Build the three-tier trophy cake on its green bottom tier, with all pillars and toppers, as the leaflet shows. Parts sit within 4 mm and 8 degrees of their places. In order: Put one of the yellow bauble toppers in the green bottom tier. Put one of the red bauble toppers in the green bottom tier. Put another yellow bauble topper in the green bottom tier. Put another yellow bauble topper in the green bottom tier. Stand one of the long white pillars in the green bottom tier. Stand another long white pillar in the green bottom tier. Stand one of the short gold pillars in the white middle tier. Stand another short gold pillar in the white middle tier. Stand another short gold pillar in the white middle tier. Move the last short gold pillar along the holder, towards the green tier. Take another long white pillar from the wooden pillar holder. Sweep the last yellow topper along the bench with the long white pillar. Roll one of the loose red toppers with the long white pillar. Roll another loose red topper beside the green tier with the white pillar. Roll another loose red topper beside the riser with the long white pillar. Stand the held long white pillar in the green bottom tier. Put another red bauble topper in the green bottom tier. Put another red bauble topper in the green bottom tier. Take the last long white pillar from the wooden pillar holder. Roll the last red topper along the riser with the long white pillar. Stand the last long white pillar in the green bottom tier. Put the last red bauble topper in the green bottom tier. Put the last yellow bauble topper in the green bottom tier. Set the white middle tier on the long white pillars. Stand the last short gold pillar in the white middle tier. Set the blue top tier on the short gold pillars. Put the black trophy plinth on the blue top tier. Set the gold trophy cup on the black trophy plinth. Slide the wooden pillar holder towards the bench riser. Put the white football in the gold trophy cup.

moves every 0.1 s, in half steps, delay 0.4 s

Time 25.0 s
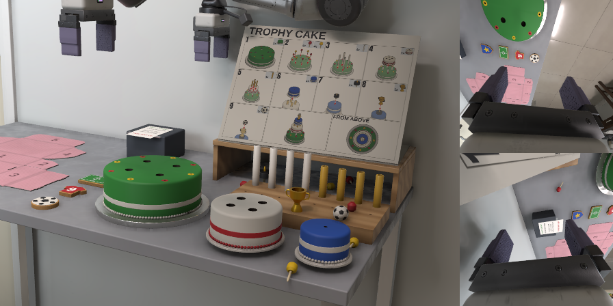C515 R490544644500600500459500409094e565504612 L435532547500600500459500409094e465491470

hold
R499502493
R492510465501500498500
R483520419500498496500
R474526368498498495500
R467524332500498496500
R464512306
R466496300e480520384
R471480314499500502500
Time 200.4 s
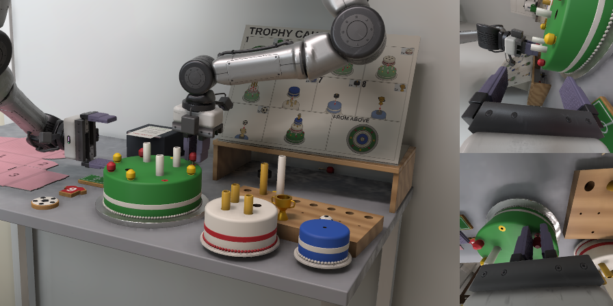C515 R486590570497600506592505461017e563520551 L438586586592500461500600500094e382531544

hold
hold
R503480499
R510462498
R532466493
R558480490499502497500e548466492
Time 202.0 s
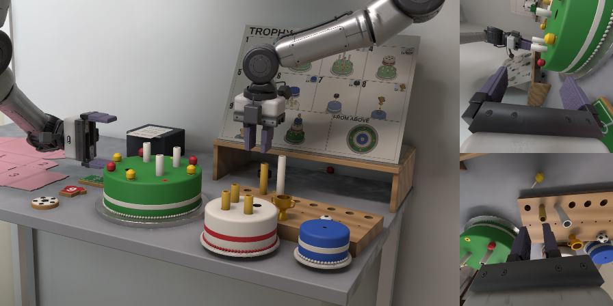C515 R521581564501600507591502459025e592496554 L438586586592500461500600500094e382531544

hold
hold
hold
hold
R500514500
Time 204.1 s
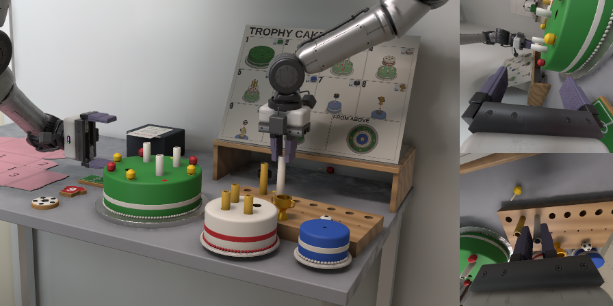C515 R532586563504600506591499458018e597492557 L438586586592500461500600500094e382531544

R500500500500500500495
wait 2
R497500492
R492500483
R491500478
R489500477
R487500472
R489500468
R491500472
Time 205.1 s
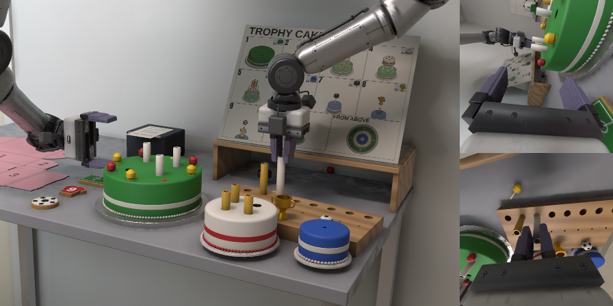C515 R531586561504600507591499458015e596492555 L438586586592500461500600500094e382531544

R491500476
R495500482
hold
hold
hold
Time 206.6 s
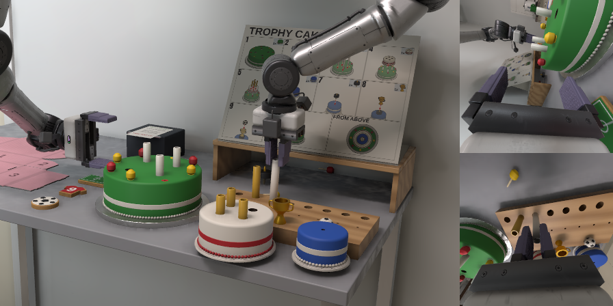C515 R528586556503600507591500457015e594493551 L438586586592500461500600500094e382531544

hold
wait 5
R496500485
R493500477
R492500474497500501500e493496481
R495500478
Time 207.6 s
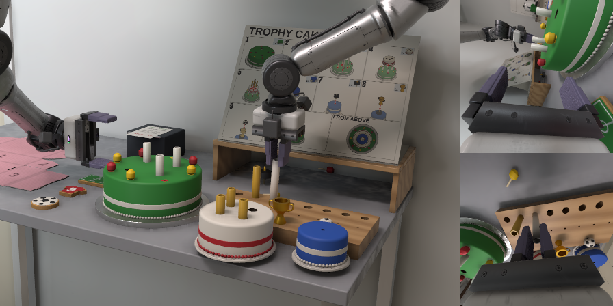C515 R528586555504600507591500458015e594493551 L438586586592500461500600500094e382531544

R499500484
hold
hold
hold
R499500493499500497500
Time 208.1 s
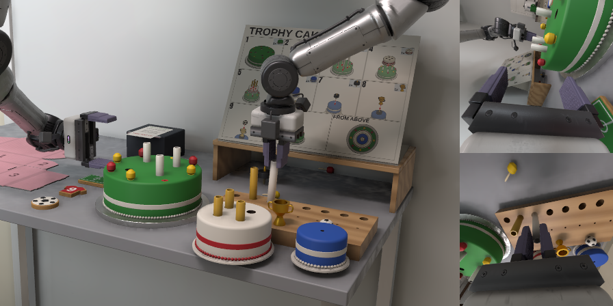C515 R527586553503600507591501458015e592492548 L438586586592500461500600500094e382531544

R498500499502500496500
R498498504504500495500
R498500508
R499500506503500499500
hold
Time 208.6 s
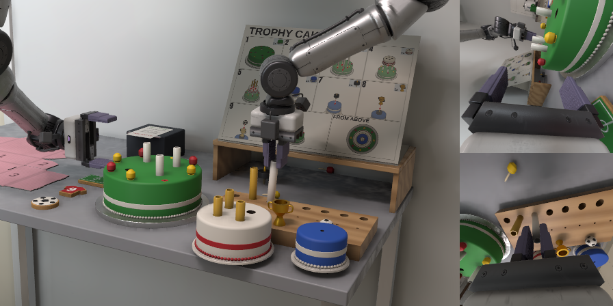C515 R527586553504600508591500458015e592492548 L438586586592500461500600500094e382531544

hold
R500500500500500500504
hold
hold
hold
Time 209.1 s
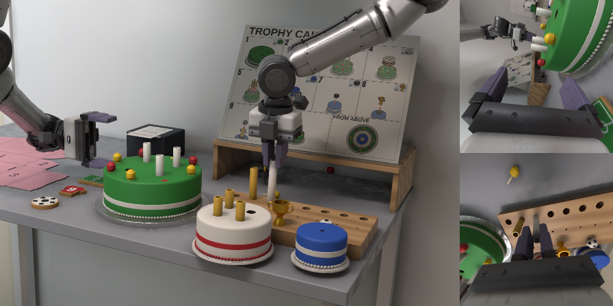C515 R527586554505599511591500458015e591493547 L438586586592500461500600500094e382531544

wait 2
R500496504501500498500
R500488509
R500468509e515488511
R502450505503498499500e524484525
R505454504513498495500e516488514
R508472511525500490500e504498502
R516486517538500485500e491506491
R524494529550498479500e483508479
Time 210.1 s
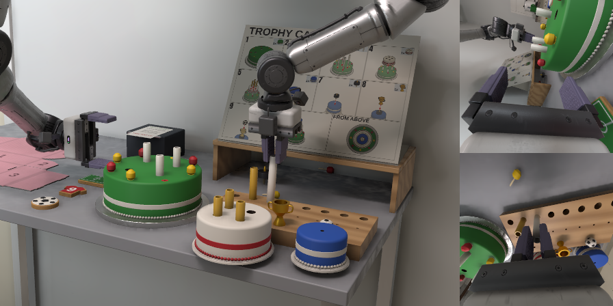C515 R527582555506599511591499458015e593492548 L438586586592500461500600500094e382531544

R536494537557498474500e480508473
R542496542557498474500e480510477
R540512541554498475500
R536532537553498476500
R525558527549498477500
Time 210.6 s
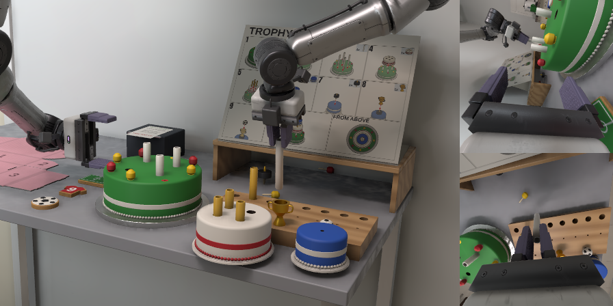C515 R530575559516592537591501459015e593491548 L438586586592500461500600500094e382531544

R518576522545498479500
R515568529537500482500
R519552540531500486500
R522540543526500488500e455540510
R519532540523500489500
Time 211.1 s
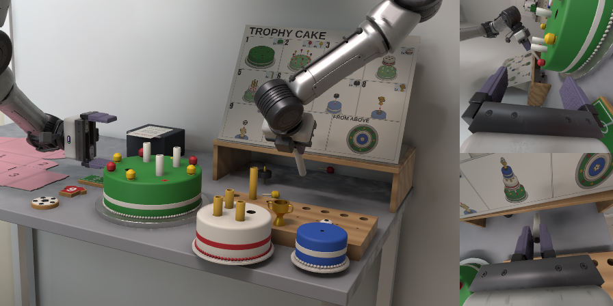C515 R540581569532557576592500461015e584499543 L438586586592500461500600500094e382531544

R516524532519502492500
R513518528516502494500
R508508517509500495500
R502502505
hold
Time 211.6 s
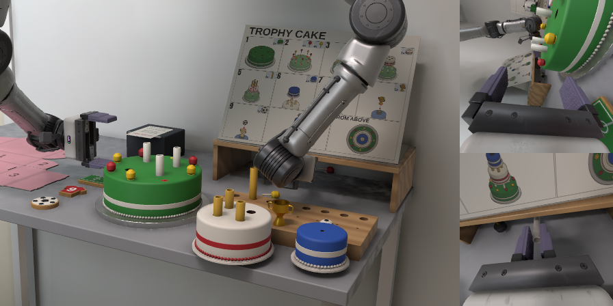C515 R545595578537528589592500461015e569512544 L438586586592500461500600500094e382531544

hold
hold
R509506518503500499500
R517510535
R519510544503500499500
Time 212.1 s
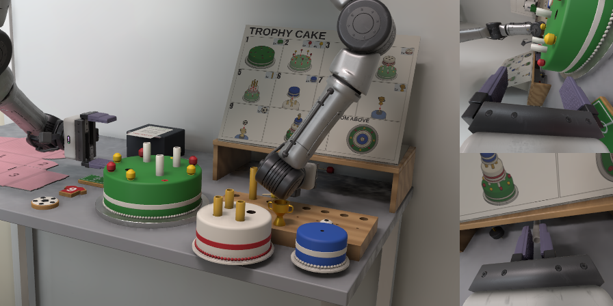C515 R546597582538520590592500461015e566516547 L438586586592500461500600500094e382531544

R519508540
R515508534
R512506530
R508502519
hold
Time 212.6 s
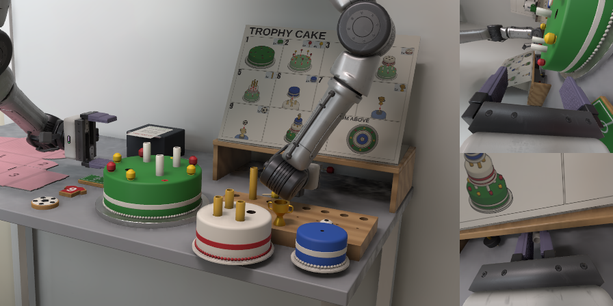C515 R549599589538518591592500461015e566517550 L438586586592500461500600500094e382531544

hold
hold
R498500499503500499500
hold
hold
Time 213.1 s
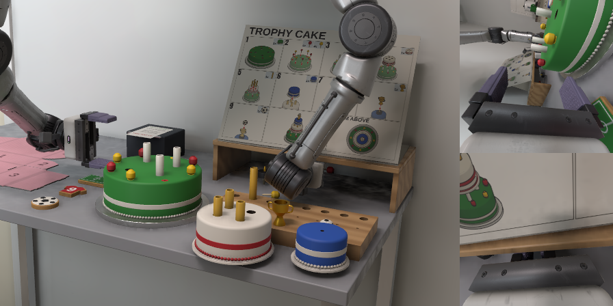C515 R552600594538518591592500461015e568517553 L438586586592500461500600500094e382531544

R502500501
R503502504
R503504508500502500500
R504504511
R506502512
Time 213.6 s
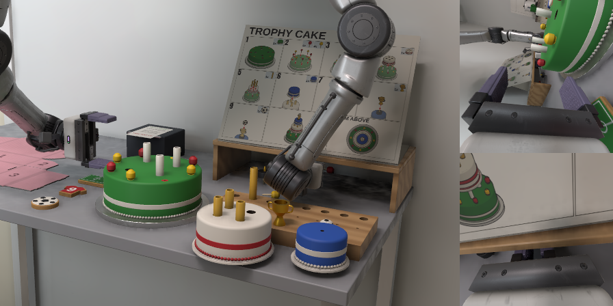C515 R551600594538517591592500461015e567518553 L438586586592500461500600500094e382531544

R506502512
R504502511
R504502511
R505500509
R506500510
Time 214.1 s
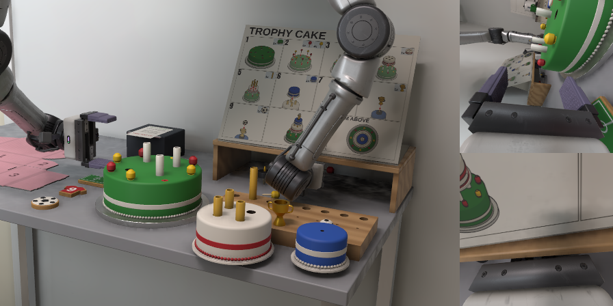C515 R552601596539517590592500460015e567518554 L438586586592500461500600500094e382531544

R506500512
R504500511503500499500
R504500511
R504500511
R506500512503500499500
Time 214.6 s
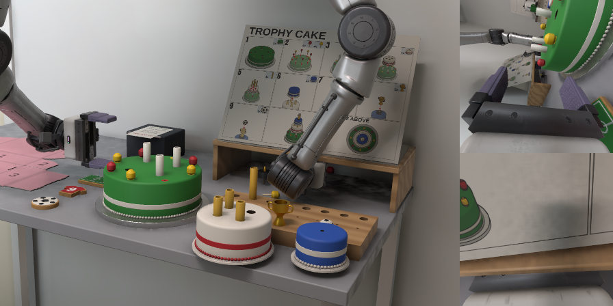C515 R554601599539517590592500460015e568518555 L438586586592500461500600500094e382531544

R506500512504500497500
R504498511505500498500
R504498511505500498500
R506498510506500496500
R506496510506500496500
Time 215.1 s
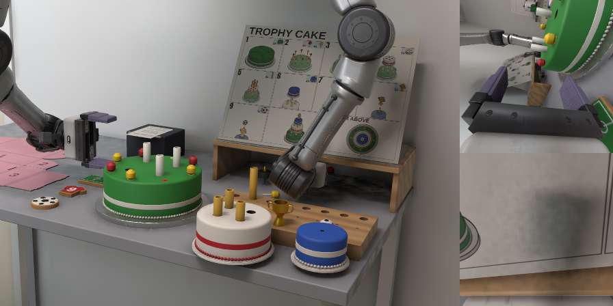C515 R555601602539515591592500460015e568519557 L438586586592500461500600500094e382531544

R504494511508500497500
hold
R500498504503500499500
hold
R500500500
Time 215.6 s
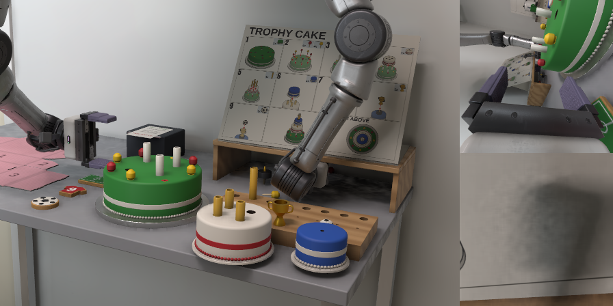C515 R556600605540509591592500460015e567520558 L438586586592500461500600500094e382531544

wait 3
R503498504503500499500
R503498508506500496500
R504498511506500496500
R505500509505500498500
R506502507
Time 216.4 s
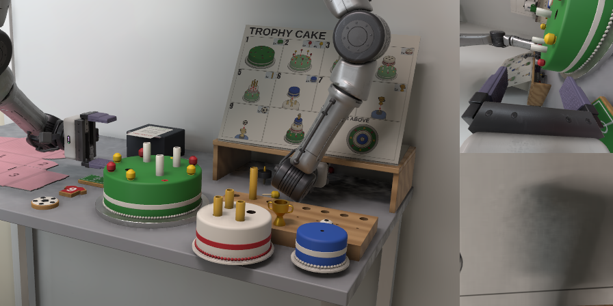C515 R556600606540507592592500460015e567521559 L438586586592500461500600500094e382531544

R504502506503500499500
hold
R499500502
hold
hold
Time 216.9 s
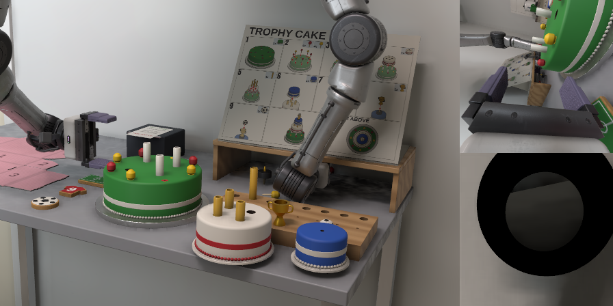C515 R558600608540502592592500460015e565522560 L438586586592500461500600500094e382531544

hold
R501502503
R501504503503500499500
R501506503
R500506500500500500500
R500504500
hold
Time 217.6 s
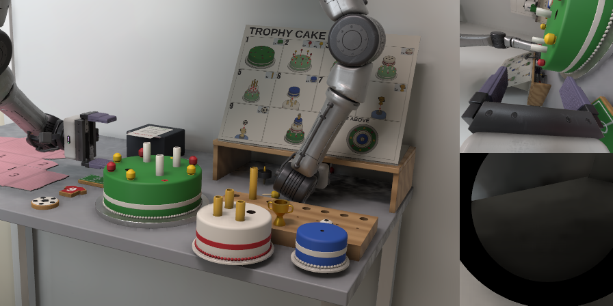C515 R558600609540501592592500460015e565522561 L438586586592500461500600500094e382531544

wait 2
R500500500498500499500
hold
R502500501
R501500498499498502500
R494494488494498504500
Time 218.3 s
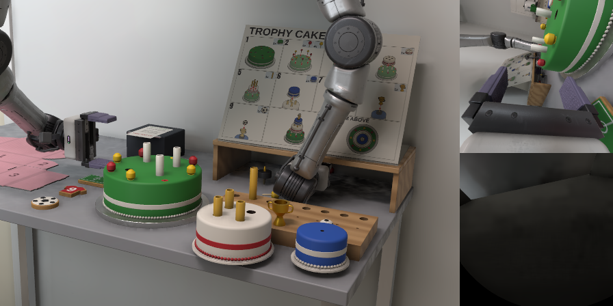C515 R558601609540500592592500460015e563523562 L438586586592500461500600500094e382531544

R490490475489500504500
R488496470486500507500
R487506472485500508500
R488506474487500505500
R489502473490500502500
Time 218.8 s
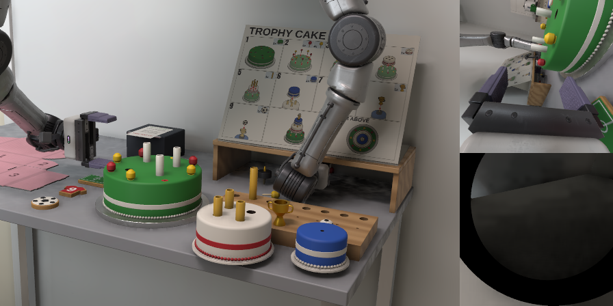C515 R557601607539504592592500461015e565522561 L438586586592500461500600500094e382531544

R488500470495500502500
R487498472
R491498482
hold
hold
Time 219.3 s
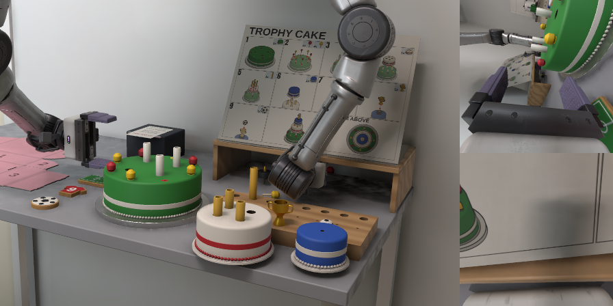C515 R554601600539516591592499461015e568519556 L438586586592500461500600500094e382531544

hold
hold
R502500501
R505500504
R506502507
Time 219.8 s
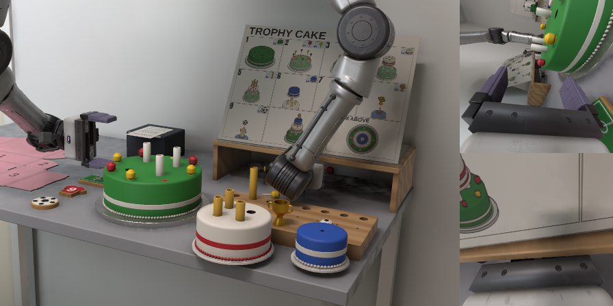C515 R552601596539517591592500461015e567518554 L438586586592500461500600500094e382531544

R506502510
R506500512
R506500510
R506500510
R506502510
R506502510503500499500
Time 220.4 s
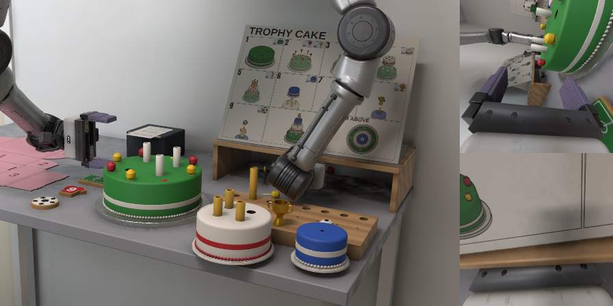C515 R553601598539517591592500461015e568518555 L438586586592500461500600500094e382531544

R506500510
R506500510503500499500
R508498511503500499500
R506498510505500498500
R504498511506500496500
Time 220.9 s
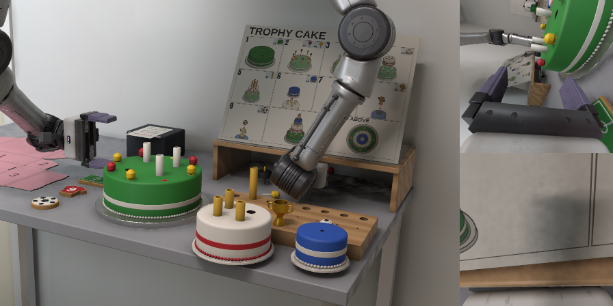C515 R555601601539516591592500461015e568519556 L438586586592500461500600500094e382531544

R504498511506500496500
R504496511508500497500
R505494509508500497500
R505494509508500497500
R504496511506500496500
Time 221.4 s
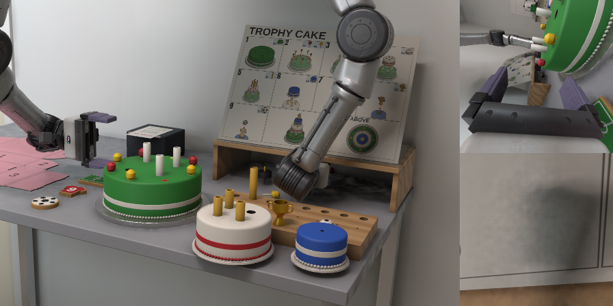C515 R557601604539511591592500461015e568519558 L438586586592500461500600500094e382531544

R504498511506500496500
R502500510505500498500
R503502508504500500500
R506504507503500499500
R506504507503500499500
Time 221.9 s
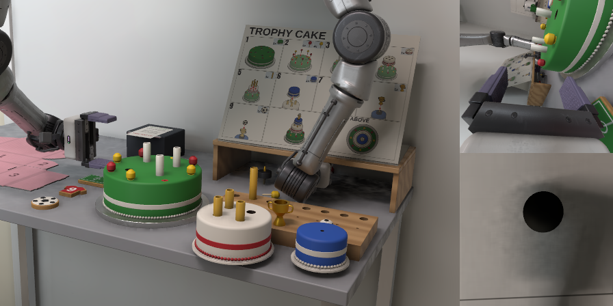C515 R558600606539504592592500461015e567521559 L438586586592500461500600500094e382531544

R503504508503500499500
R502506505
R501508503
R501506503500500500500
hold
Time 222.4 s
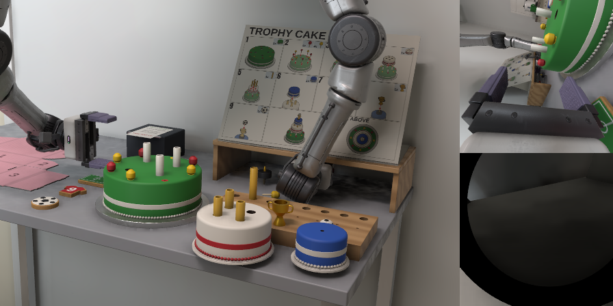C515 R559601608539500592592500461015e565522561 L438586586592500461500600500094e382531544

R502500505500500500500
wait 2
R500496500
R498492495497500501500
R493492486492500503500
R491496478489500504500
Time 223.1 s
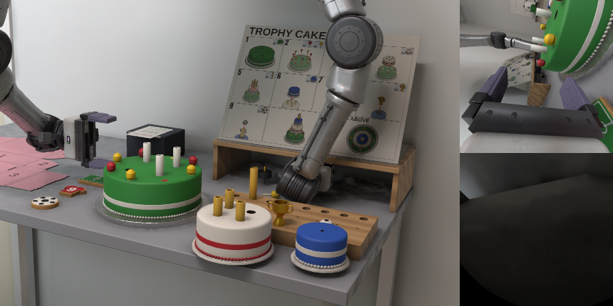C515 R559602608539501592592500461015e564523561 L438586585592500461500600500094e382531544

R490502475487500505500
R488506474486500507500
R489504473488500507500
R488502470491500505500
R486500469495500502500
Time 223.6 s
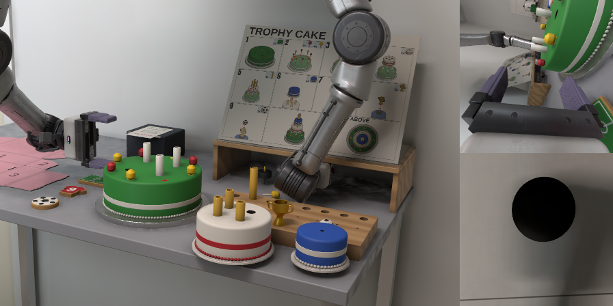C515 R557600605539507592592500461015e566521559 L438586586592500461500600500094e382531544

R485498466
R481494460497500501500
R480490453
R476486447496500503500
R475484440495502506500
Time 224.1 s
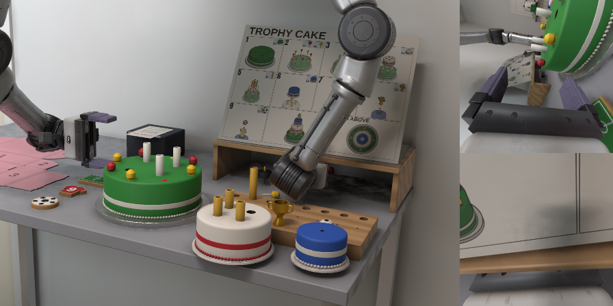C515 R554601597539516591592500461015e568518555 L438586586592500461500600500094e382531544

R479482437495512529500
R482480434498524555500
R490482442509532570500
R494488451518536575500
R499498460528542577500
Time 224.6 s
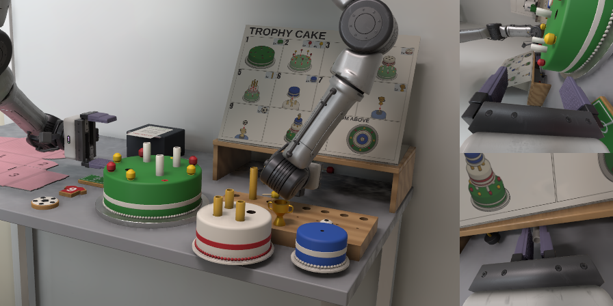C515 R548598583539522589591503459015e567516548 L438586586592500461500600500094e382531544

R502504463535546581500
R502508468537546577500
R503506470533542571500
R503506479524532553500
R502504486514522535500
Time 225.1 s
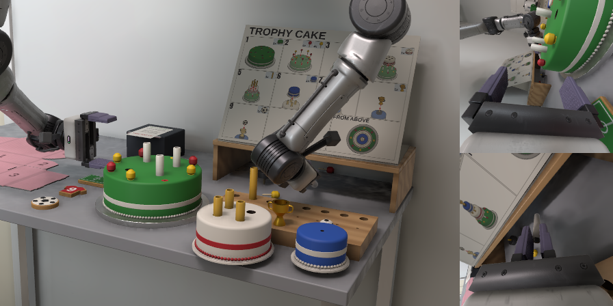C515 R547595570546539580552561441015e570508539 L438586586592500461500600500094e382531544

R501502494508512517500
R499500497
hold
hold
hold
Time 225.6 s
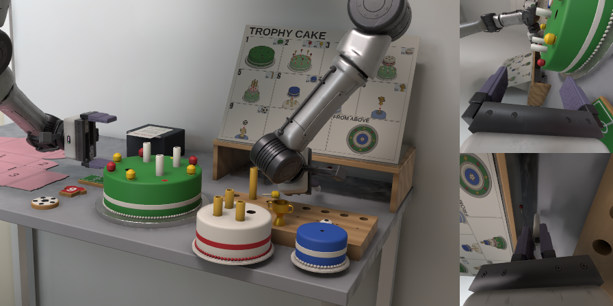C515 R547596564548545575497587450015e568507535 L438586586592500461500600500094e382531544

R490482480
R480462462496498500500e512480484
R479442461482490496500e536460484
R483426479466478488500
R484416492450466483500e576436512
R479418499441458481500e588456557
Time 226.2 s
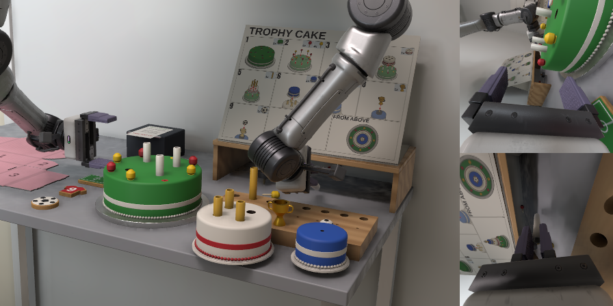C515 R546594561549545575496587450015e568506534 L438586586592500461500600500094e382531544

R471440500438450482500e576480578
R464470501439444484500e552494567
R459492498439442489500e532502553
R459502498440440491500
R463506498443436495500
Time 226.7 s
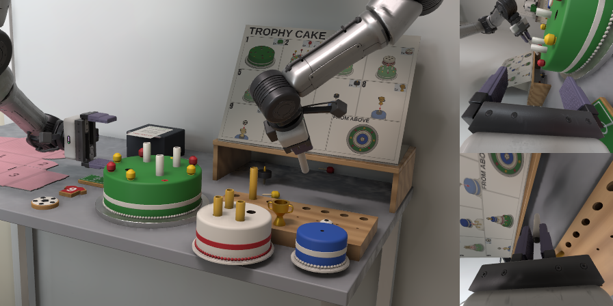C515 R540574556537568563523559422015e584493536 L438586585592500461500600500094e382531544

R468506498447434499500
R477504498454438505500
R484506497460446505500
R493516497473462505500
R495526497488480503500
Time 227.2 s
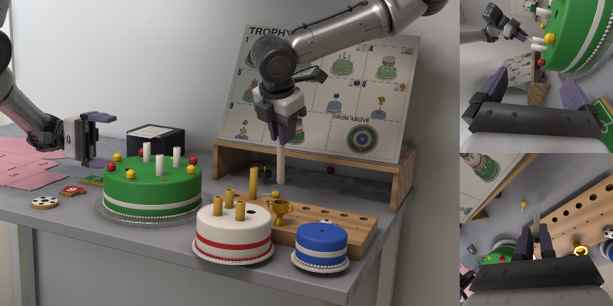C515 R530573556517593533570512430015e594493552 L438586586592500461500600500094e382532544

R498522499495492502500
hold
hold
hold
hold
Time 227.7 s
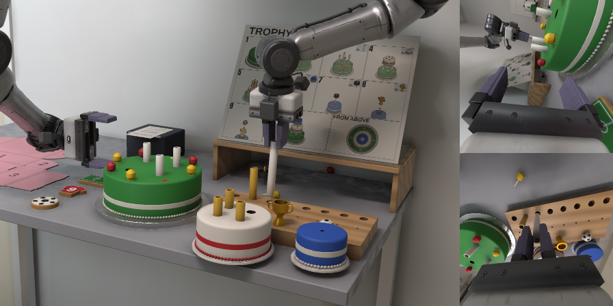C515 R527577555505599512591500458015e597496565 L438586586592500461500600500094e382532544

R500504500499500497500
R501510503
R501514503498500499500
R502514501498500499500
R502514501
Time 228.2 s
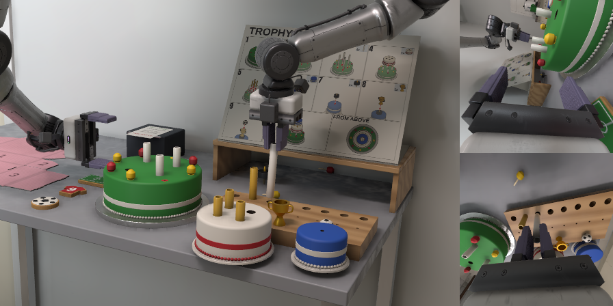C515 R527577555505599512591500458015e597496565 L438586586592500461500600500094e382532544

R500510500
R500506500
R500502500
hold
hold
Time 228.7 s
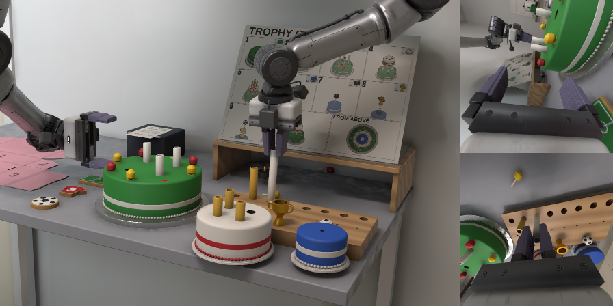C515 R527581555507599511591499458015e595498565 L438586586592500461500600500094e382532544

R500516500
R500530500500500500510
R499524502
hold
hold
hold
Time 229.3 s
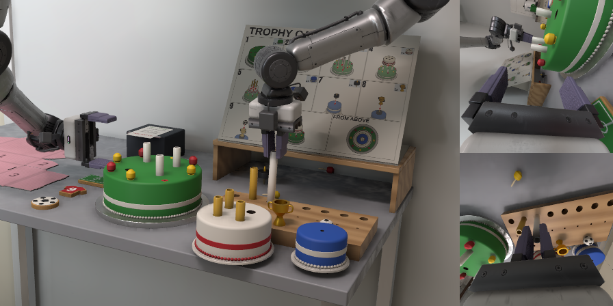C515 R527582555507599511591498458015e595498565 L438586586592500461500600500094e382532544

hold
hold
hold
hold
hold
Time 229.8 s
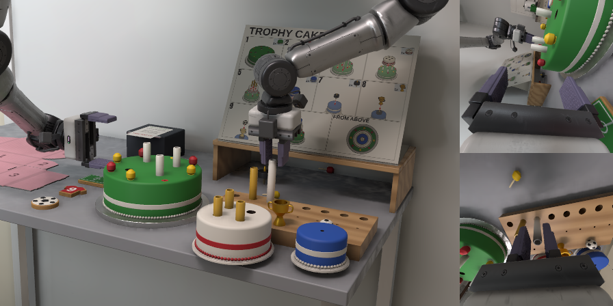C515 R527585556507599511591499458025e594500565 L438586586592500461500600500094e382532544

hold
hold
hold
hold
hold
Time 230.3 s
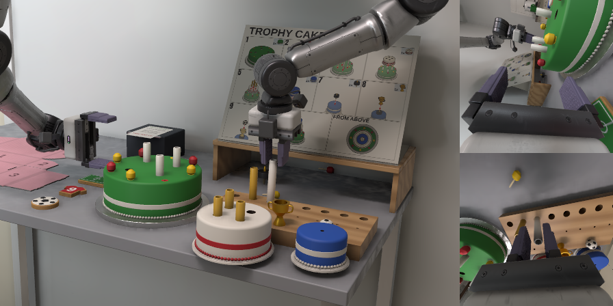C515 R527585556507599511591499458025e594500565 L438586586592500461500600500094e382532544

hold
hold
hold
hold
R498496499501500503500
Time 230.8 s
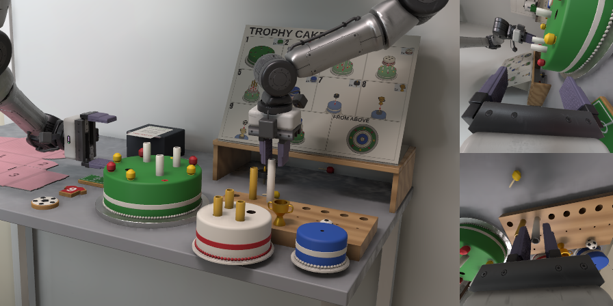C515 R527585556507599511591499458025e594500565 L438586586592500461500600500094e382532544

R498492499501500503495
hold
hold
hold
R500500500500500500495
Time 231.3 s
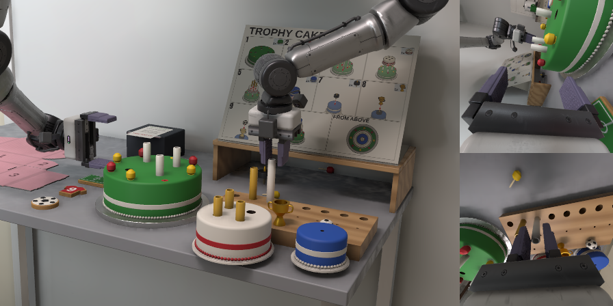C515 R527585556506599511591499458025e594499565 L438586586592500461500600500094e382532544

hold
R499500502500500500495
hold
R500500500500500500495
hold
